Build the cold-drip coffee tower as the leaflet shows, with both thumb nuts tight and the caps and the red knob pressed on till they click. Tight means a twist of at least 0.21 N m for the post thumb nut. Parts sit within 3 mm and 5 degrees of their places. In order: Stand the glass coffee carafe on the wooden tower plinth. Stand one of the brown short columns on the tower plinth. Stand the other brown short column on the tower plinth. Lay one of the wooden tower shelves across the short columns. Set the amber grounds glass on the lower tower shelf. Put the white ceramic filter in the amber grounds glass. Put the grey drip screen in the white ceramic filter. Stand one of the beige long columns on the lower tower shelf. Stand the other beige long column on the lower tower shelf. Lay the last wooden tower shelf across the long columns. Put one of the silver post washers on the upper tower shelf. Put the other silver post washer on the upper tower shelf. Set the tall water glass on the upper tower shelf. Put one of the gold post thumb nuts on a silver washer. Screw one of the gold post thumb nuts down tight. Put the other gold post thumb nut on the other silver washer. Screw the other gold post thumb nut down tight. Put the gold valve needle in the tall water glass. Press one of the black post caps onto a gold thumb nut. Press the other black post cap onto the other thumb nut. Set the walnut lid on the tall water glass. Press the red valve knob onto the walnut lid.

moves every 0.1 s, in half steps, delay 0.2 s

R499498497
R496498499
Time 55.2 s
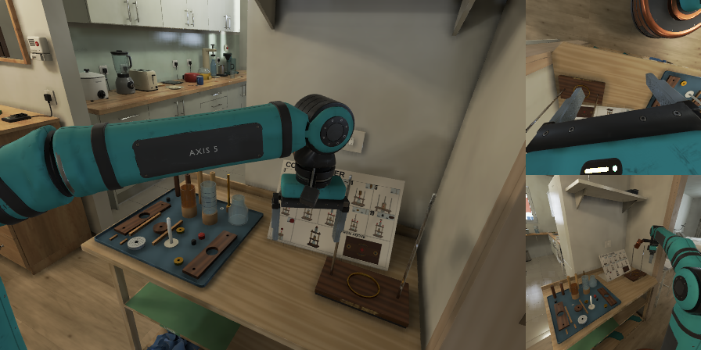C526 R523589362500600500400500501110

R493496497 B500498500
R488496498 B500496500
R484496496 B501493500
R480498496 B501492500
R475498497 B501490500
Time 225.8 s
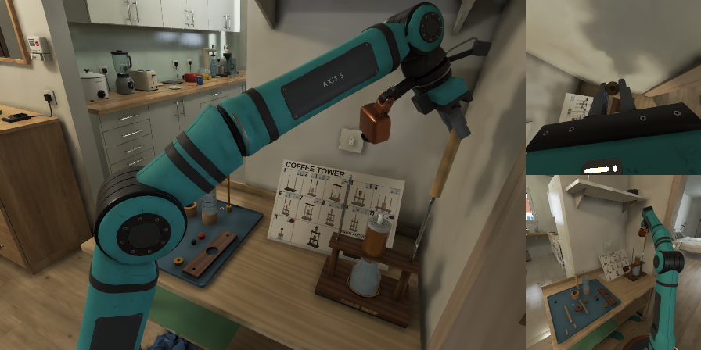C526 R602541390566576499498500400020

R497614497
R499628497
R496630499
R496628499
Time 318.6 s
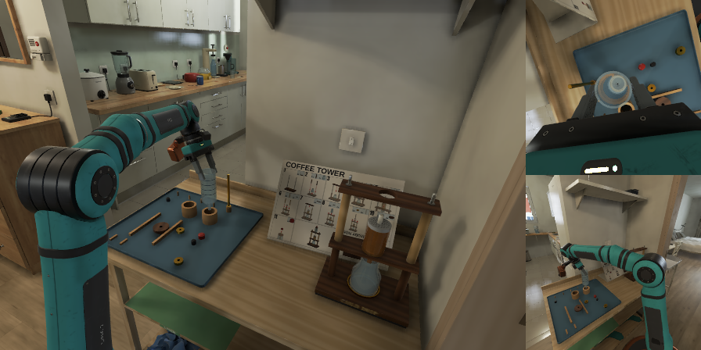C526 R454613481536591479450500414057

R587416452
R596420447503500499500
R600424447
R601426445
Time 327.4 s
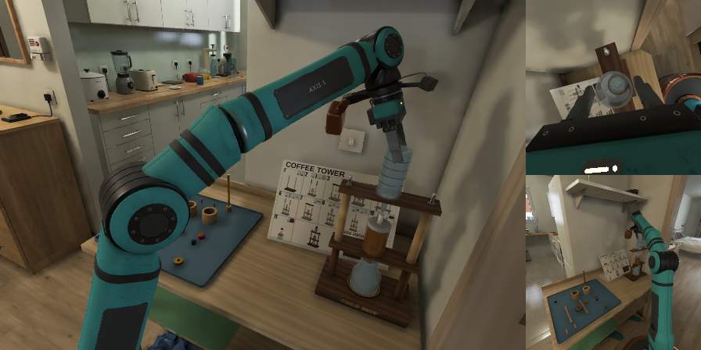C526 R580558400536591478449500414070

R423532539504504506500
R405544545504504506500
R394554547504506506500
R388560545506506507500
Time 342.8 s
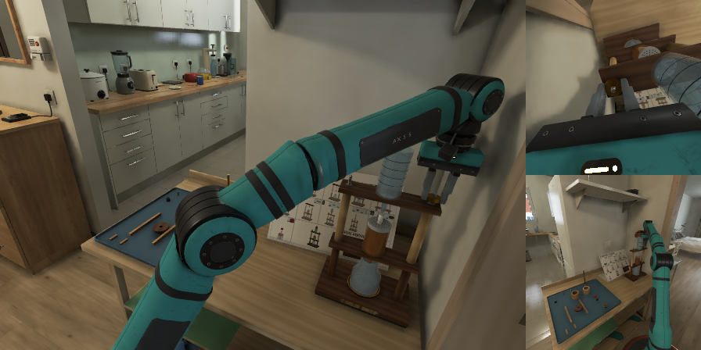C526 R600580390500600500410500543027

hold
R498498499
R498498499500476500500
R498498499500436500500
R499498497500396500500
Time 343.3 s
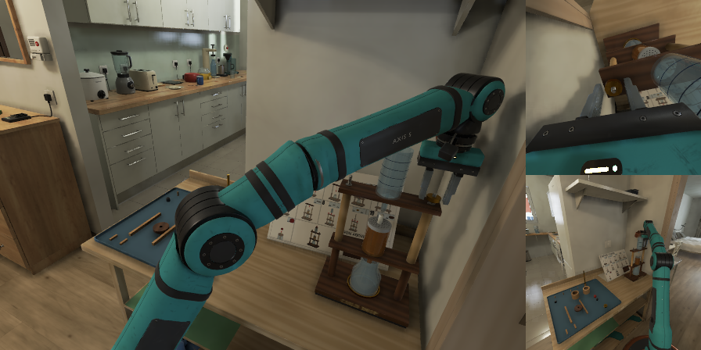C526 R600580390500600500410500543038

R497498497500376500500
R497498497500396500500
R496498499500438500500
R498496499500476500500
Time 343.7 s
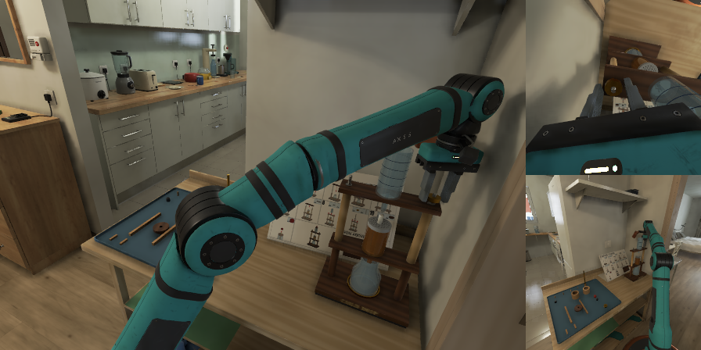C526 R600580390500600500401500484038

hold
hold
hold
R497498497500502500481
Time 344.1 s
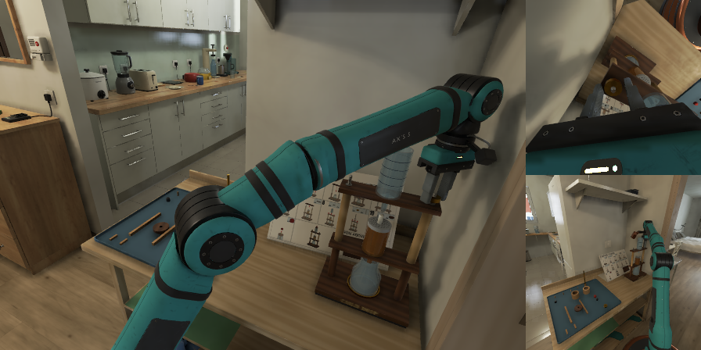C526 R600580390500600500406500467038

hold
hold
hold
R497498497500522500500
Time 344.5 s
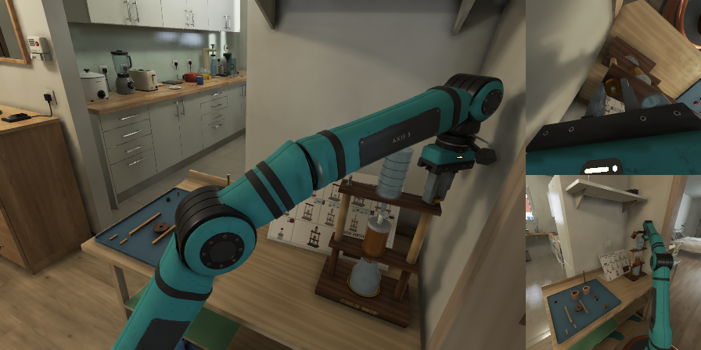C526 R600580390500600499406500467027

R497498497500564500500
R497498497501604498500
R497498497501624498500
R497498497501604498500
R497498497500562500500
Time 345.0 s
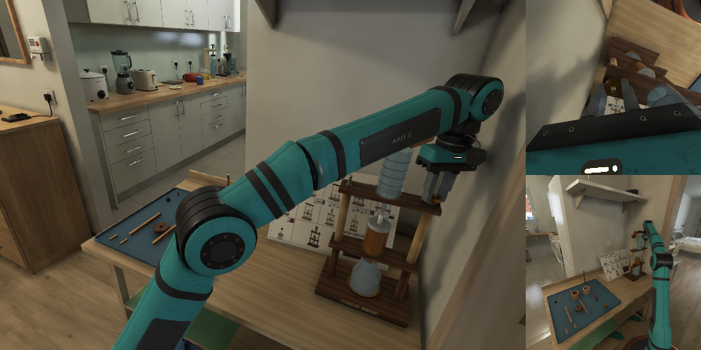C526 R600580390500600500400500507027

R497498497500524500500
hold
hold
hold
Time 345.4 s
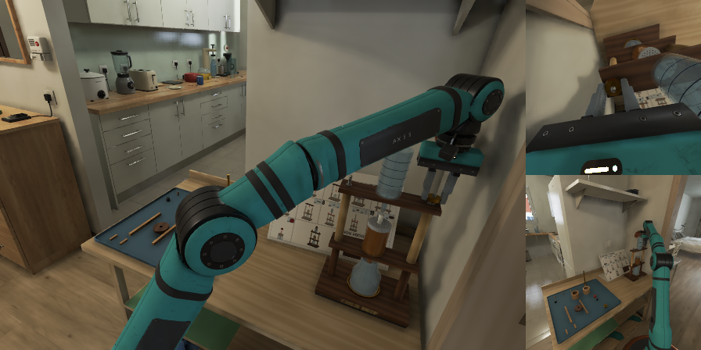C526 R600580390500600500410500543027

R497498497500500500511
hold
hold
R498496499
R498496499501478498500
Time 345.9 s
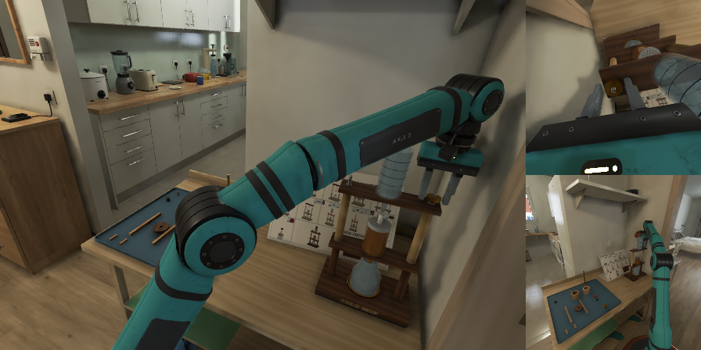C526 R600581390500600500410500543038

R498496499501436498500
R496496499500396500500
R497496497500376500500
R499498497500396500500
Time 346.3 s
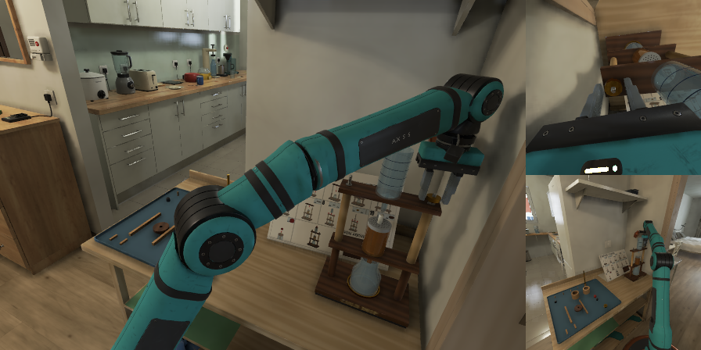C526 R600580390500600500401500514038

R499498497500438500500
hold
hold
hold
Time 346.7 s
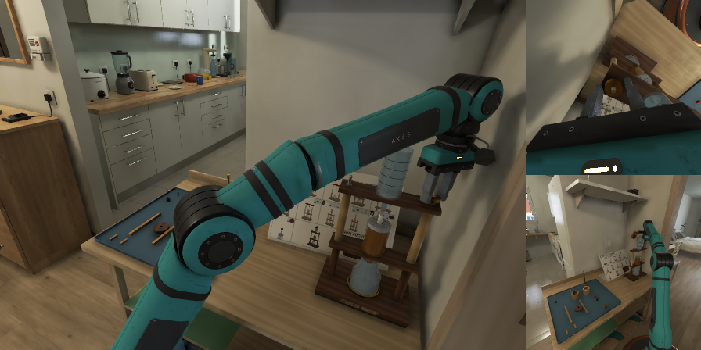C526 R600580390500600500406500467038

R497496497500500500481
hold
hold
hold
R497496497502508501500
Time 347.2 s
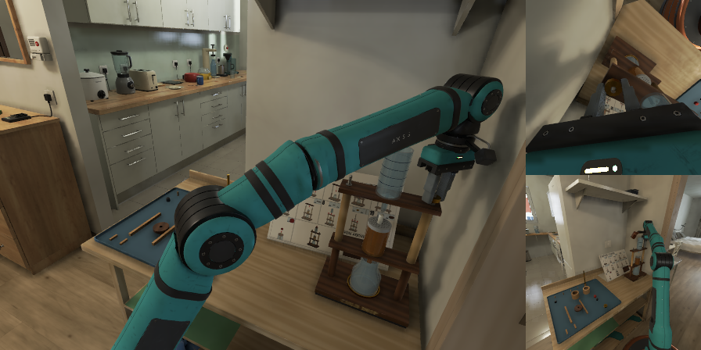C526 R600581390500600500406500467027

R497496497502544501500
R499496497500586500500
R499496497500616500500
R496496499500618500500
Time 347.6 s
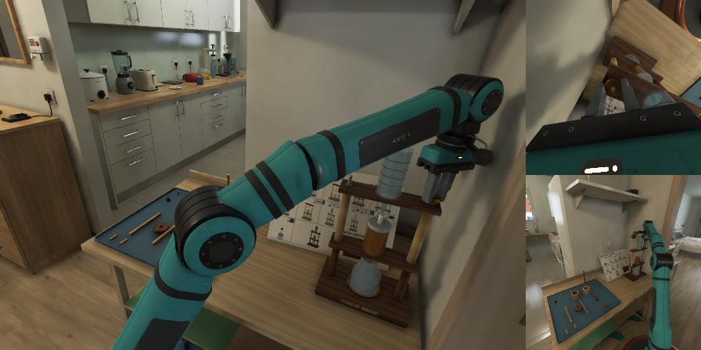C526 R600581390500600500401500489027

R496496499500584500500
R496496499500542500500
hold
hold
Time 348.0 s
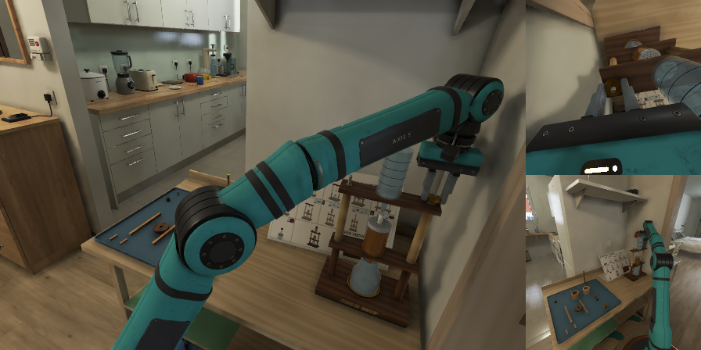C526 R600581390500600500410500543027

hold
R497496497500500500511
hold
hold
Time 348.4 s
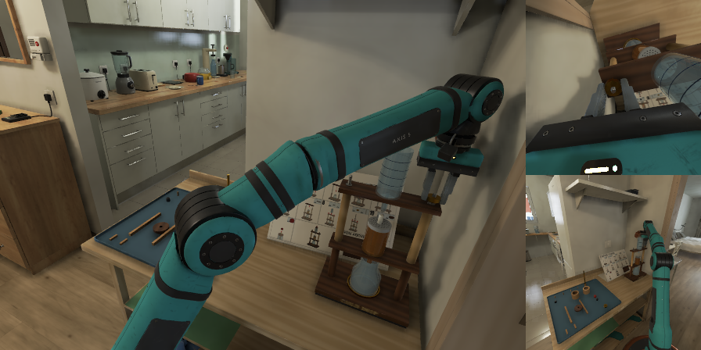C526 R600580390500600500410500543037

hold
R498498499500476500500
R498498499500436500500
R498496499500396500500
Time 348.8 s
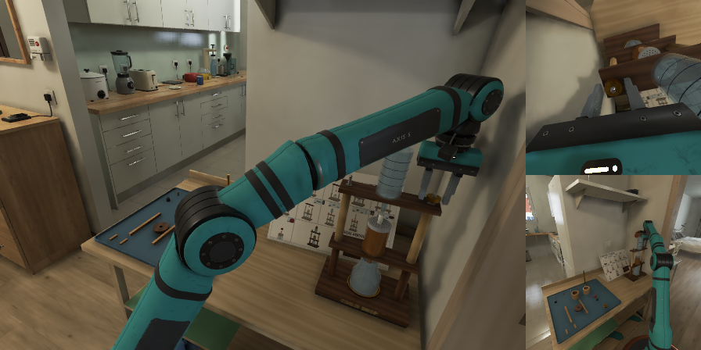C526 R600580390500600500409500541038

R499496497500378500500
R497496497502396501500
R497498497502436501500
hold
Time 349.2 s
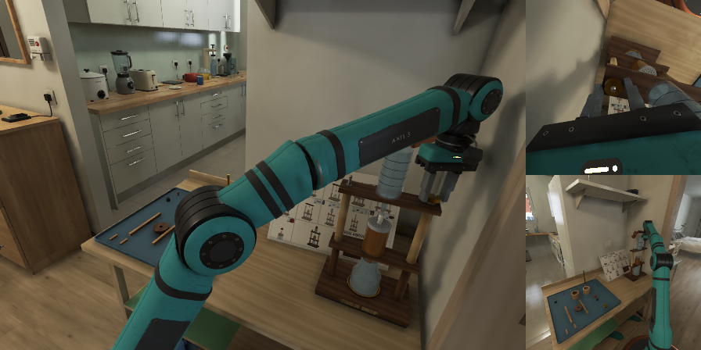C526 R600580390500600500403500477038

R499498497500496500500
hold
R499496497500502500481
hold
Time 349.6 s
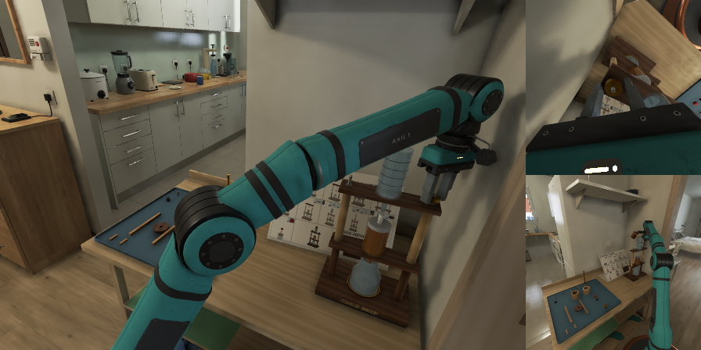C526 R600581390500600500406500467038

hold
hold
R496496499500508500500
R496496499500544500500
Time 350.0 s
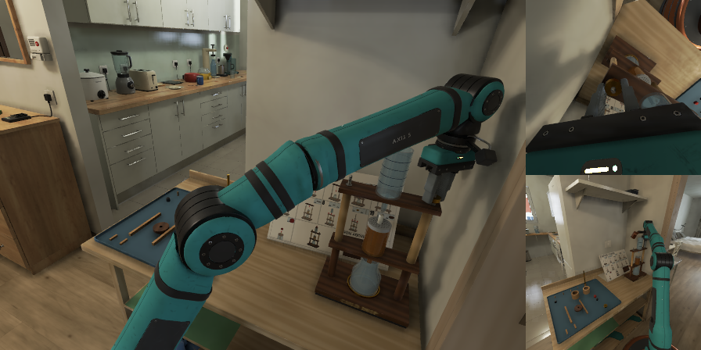C526 R600581390500600500406500467027

R496496499500586500500
R496496499500616500500
R497496497500618500490
R499496497500584500500
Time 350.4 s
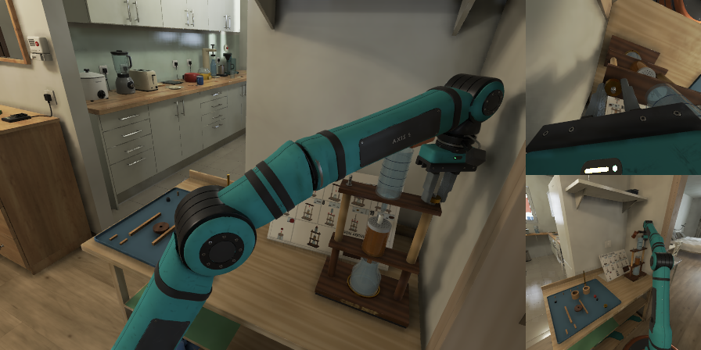C526 R600581390500600500400500508027

hold
hold
hold
hold
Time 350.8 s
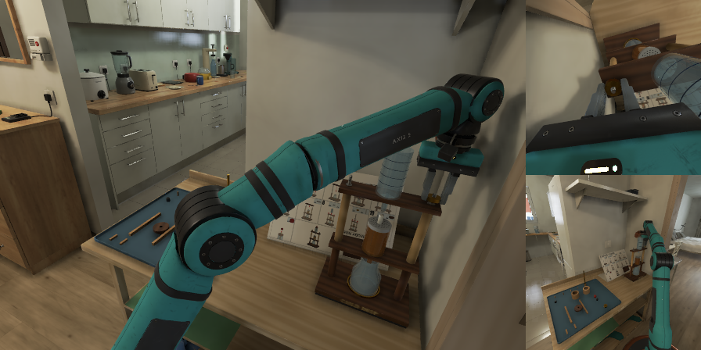C526 R600581390500600500410500543027

hold
hold
R496496499500500500511
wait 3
R499498497500476500500
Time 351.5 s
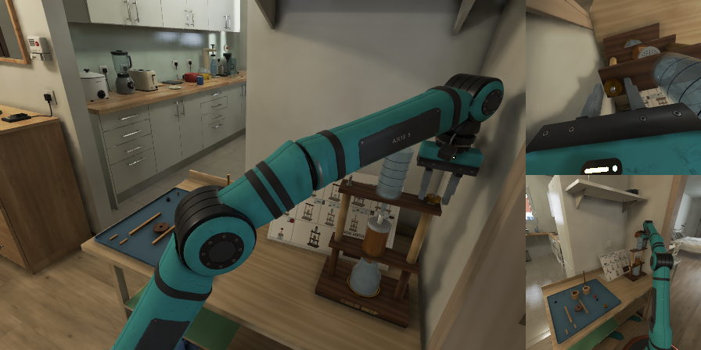C526 R600580390500600500410500544038

R499498497500434500500
R499496497500396500500
R497496497500376500500
R497496497500396500500
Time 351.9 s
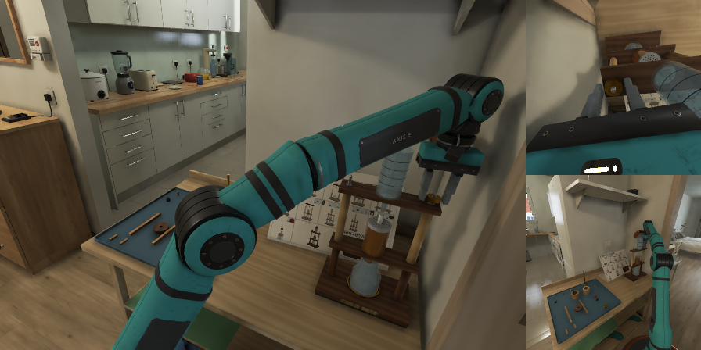C526 R600581390500600500401500513038

R497498497500438500500
hold
R498498499502496501500
hold
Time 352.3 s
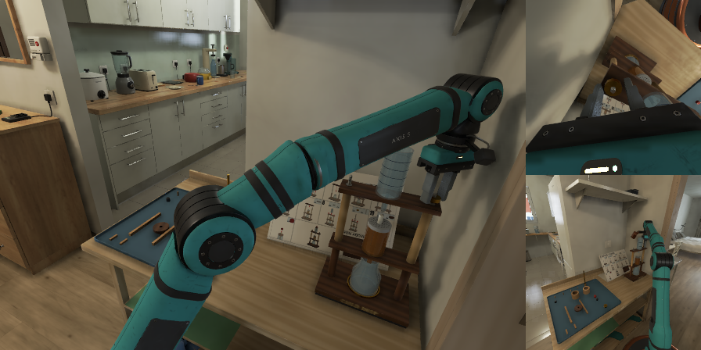C526 R600580390500600500406500467038

hold
R497496497500500500481
hold
hold
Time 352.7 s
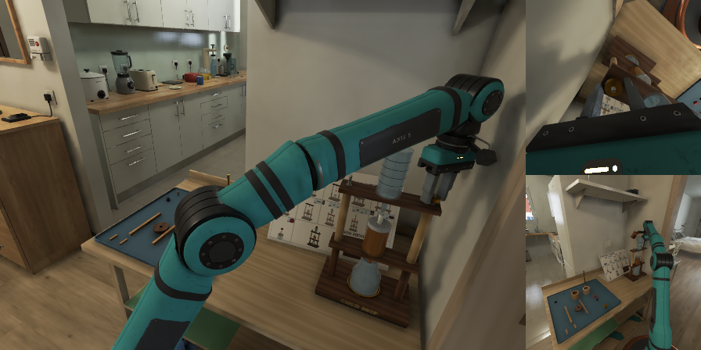C526 R600581390500600500406500467027

hold
R497496497500524500500
R497496497500566500500
R497496497500604500500
R497496497500624500500
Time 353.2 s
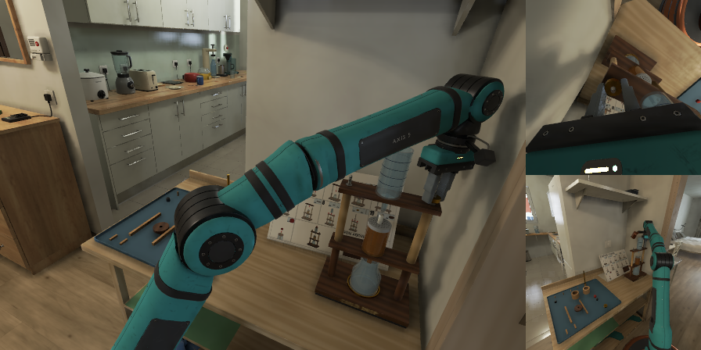C526 R600581390500600500402500480027

R497496497500604500500
R497496497500564500500
hold
hold
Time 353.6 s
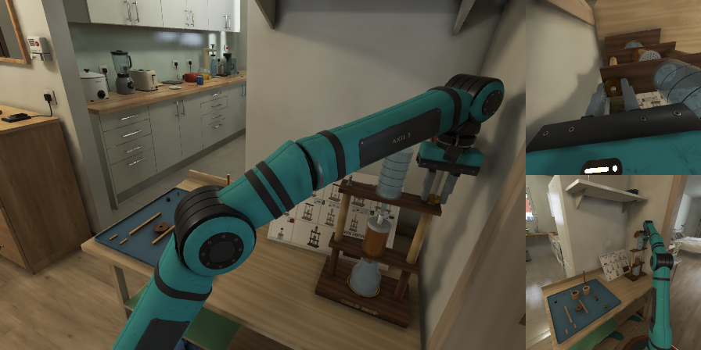C526 R600581390500600500409500541027

hold
R497496497500500500511
hold
hold
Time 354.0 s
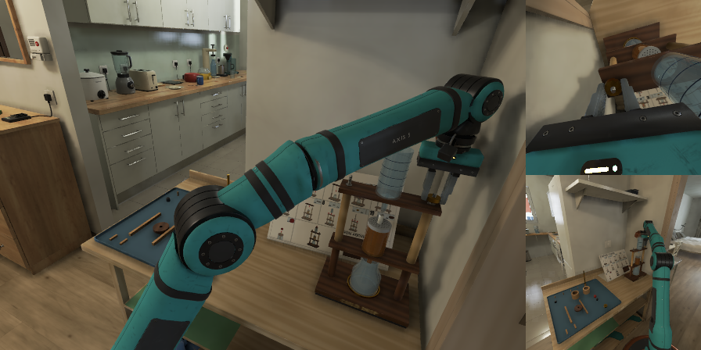C526 R600581390500600500410500544035

hold
R498498499500492500500
R498496499500456500500
R498496499500414500500
R498496499500384500500
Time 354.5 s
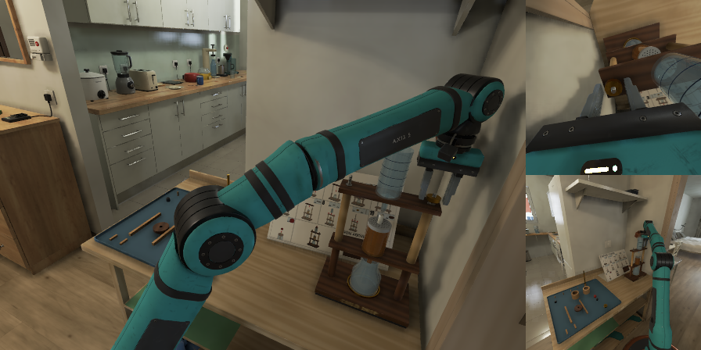C526 R600580390500600500409500541038

R497498497500380500500
R497498497500416500500
R497498497500458500500
hold
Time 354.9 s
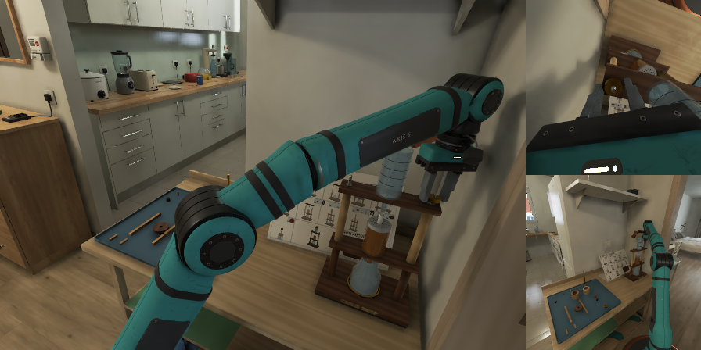C526 R600580390500600500403500477038

hold
R499496497500500500500
R499496497500500500481
hold
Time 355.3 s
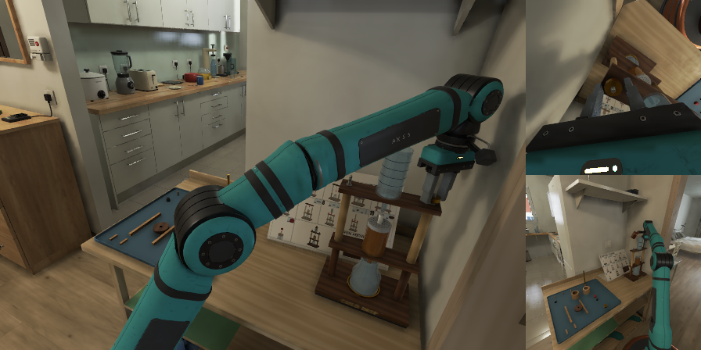C526 R600581390500600500406500467038

hold
hold
R496498499500524500500
R496498499500566500500
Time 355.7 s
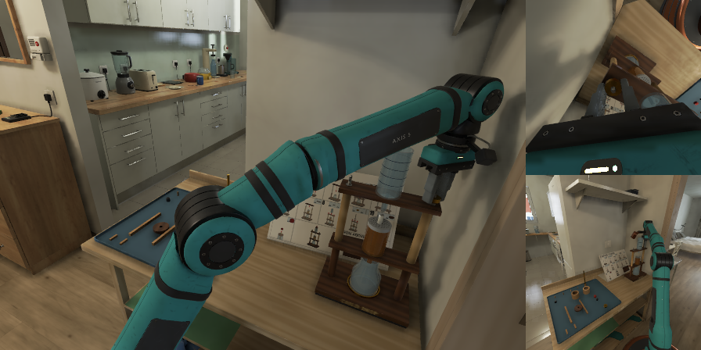C526 R600580390500600500406500467027

R496498499500604500500
R498496499500622500500
R498496499500602500500
R498496499500562500500
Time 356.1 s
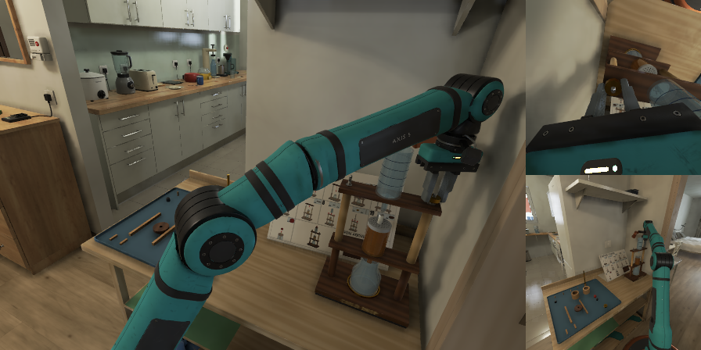C526 R600580390500600500402500517027

hold
hold
hold
R496496499500500500511
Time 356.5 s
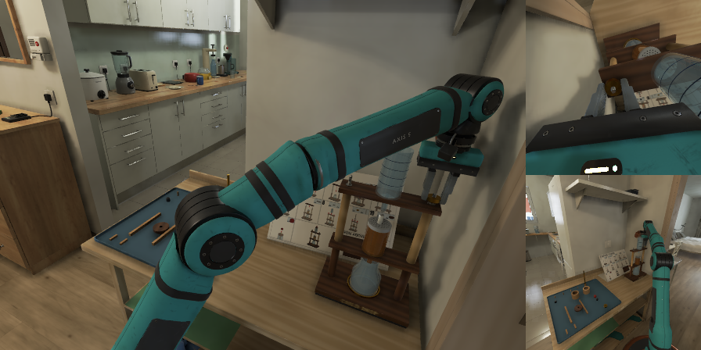C526 R600580390500600500410500543027

hold
hold
hold
R500498496500492500500
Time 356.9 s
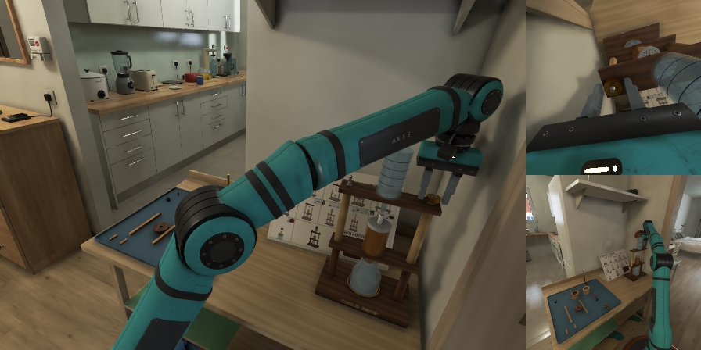C526 R600580390500600500410500544038

R499498497500456500500
R499498497500414500500
R496496499502384501500
R497496497502380501500
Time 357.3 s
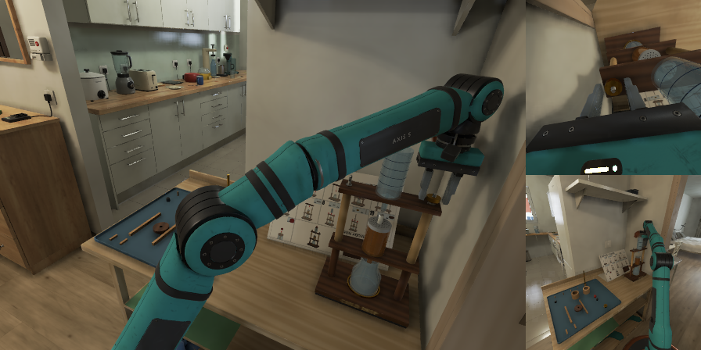C526 R600581390500600499403500523038

R497496497502416501500
R499498497500456500500
hold
hold
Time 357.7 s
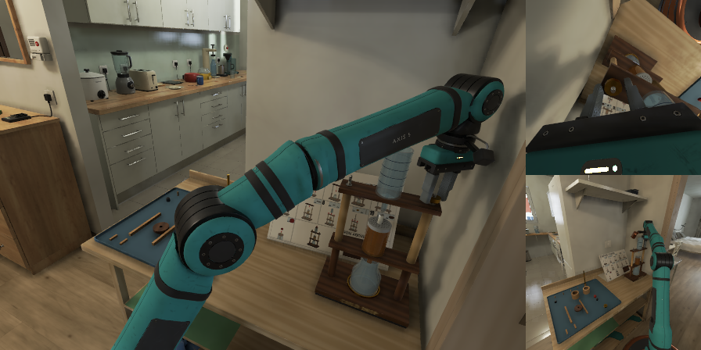C526 R600580390500600500406500467038

hold
R497496497500502500481
hold
hold
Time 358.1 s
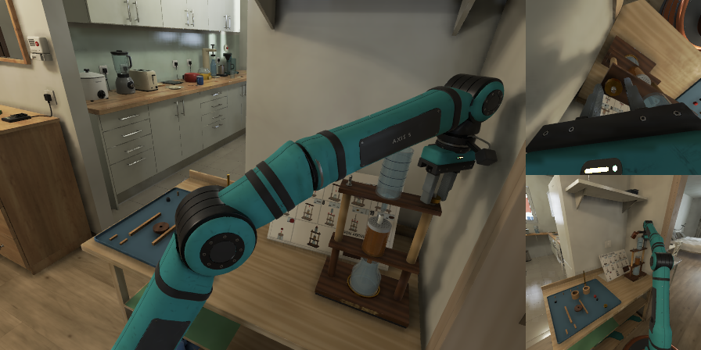C526 R600581390500600500406500467037

hold
R496496499500508500500
R496496499500544500500
R496496499500586500500
R497496497501616498500
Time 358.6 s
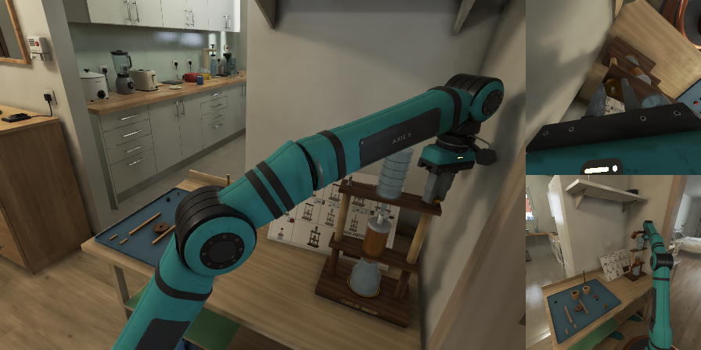C526 R600580390500600500405500469027

R497496497501618498500
R497496497500584500500
hold
hold
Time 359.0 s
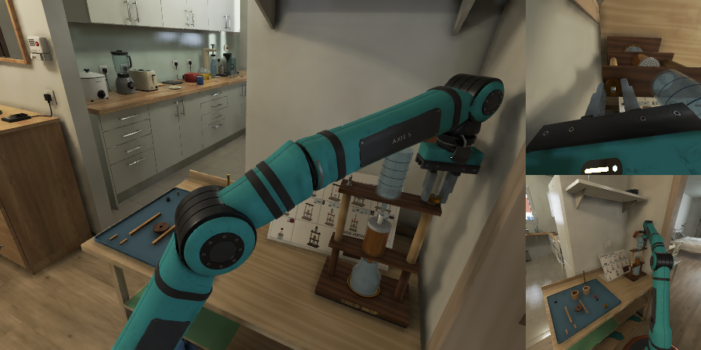C526 R600581390500600500406500534027

hold
hold
R496496499500500500511
hold
hold
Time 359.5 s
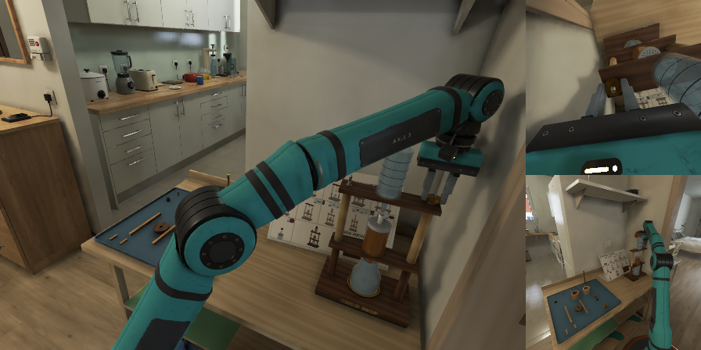C526 R600581390500600500410500543027

R499498497
R499498497500476500500
R499498497500436500500
R499496497501396498500
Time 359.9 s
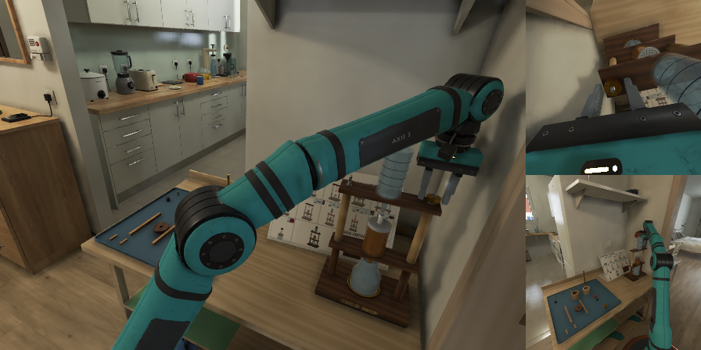C526 R600580390500600500410500543038

R498496499500378500500
R497496497500396500500
R496498499500438500500
hold
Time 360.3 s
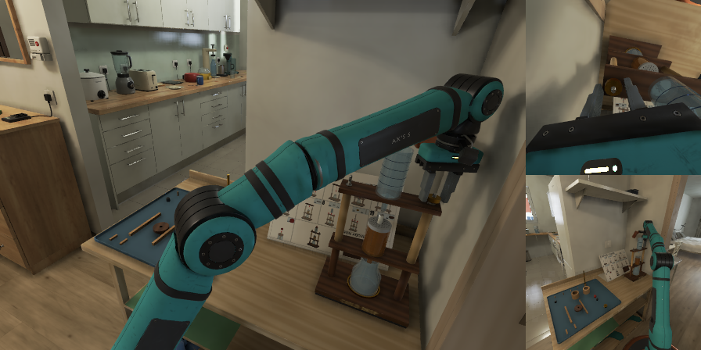C526 R600580390500600500401500485038

R499496497502496501500
R499496497
hold
R496498499500500500481
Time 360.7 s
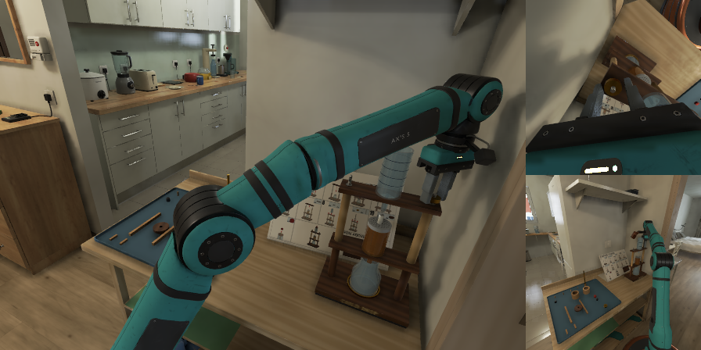C526 R600580390500600500406500467038

hold
hold
hold
R499496497500524500500
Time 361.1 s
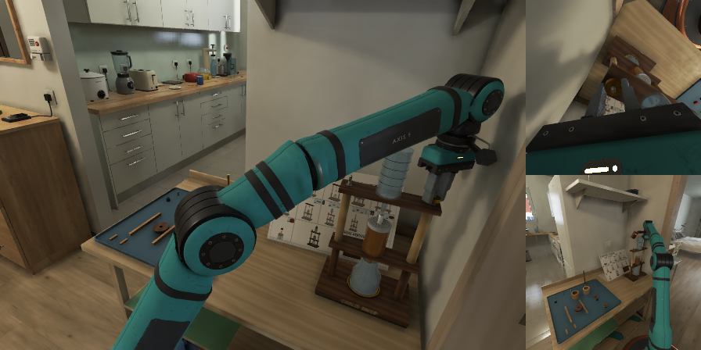C526 R600580390500600500406500467027

R499496497500566500500
R499496497500604500500
R497496497500622500500
R497496497500604500500
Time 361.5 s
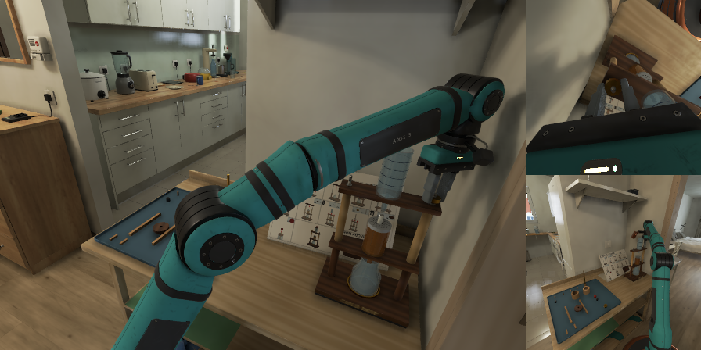C526 R600580390500600500401500489027

R497496497500562500500
hold
hold
R496496499500500500490
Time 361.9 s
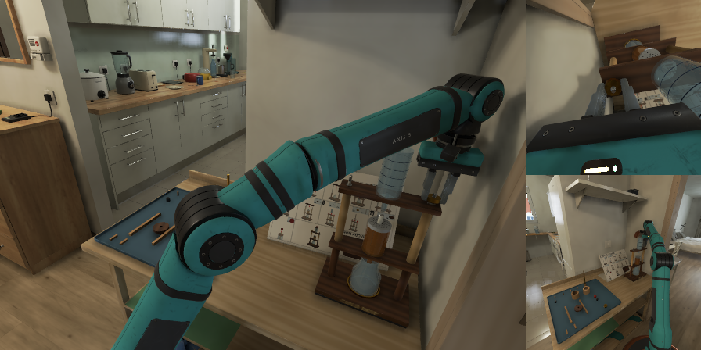C526 R600580390500600500410500543027

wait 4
R497496497500500500511
hold
hold
hold
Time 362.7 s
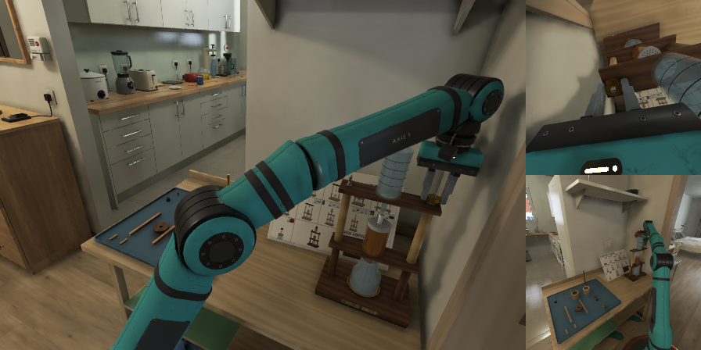C526 R600580390500600500410500543038

R499498497500478500500
R498498499500436500500
R498498499500396500500
R498498499500376500500
R499496497500396500500
